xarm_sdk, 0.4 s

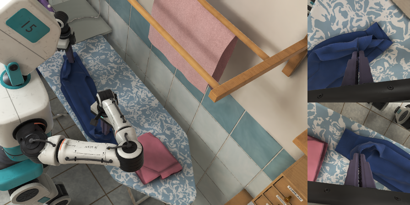R 357 -141 62, 3 1 -100, -38 93 0, 3. L 394 326 53, 11 -9 -99, 63 78 0, 4. Base. Camera -20 -817 1361, 40 44 -80, 84 -52 14
right.set_servo_cartesian([356.7, -141.0, 61.7, 180.0, 2.1, -157.9])
right.set_gripper_position(21)
left.set_servo_cartesian([394.2, 326.3, 53.1, 179.7, 8.2, 141.0])
left.set_gripper_position(25)
base.move(0.0, 0.0, 0.0)

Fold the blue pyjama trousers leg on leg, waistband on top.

right.set_servo_cartesian([348.4, -147.9, 67.5, 180.1, 5.6, -142.8])
left.set_servo_cartesian([386.9, 335.7, 56.7, 179.7, 13.8, 142.8])
left.set_gripper_position(19)
base.move(-0.2, 0.0, 0.0)
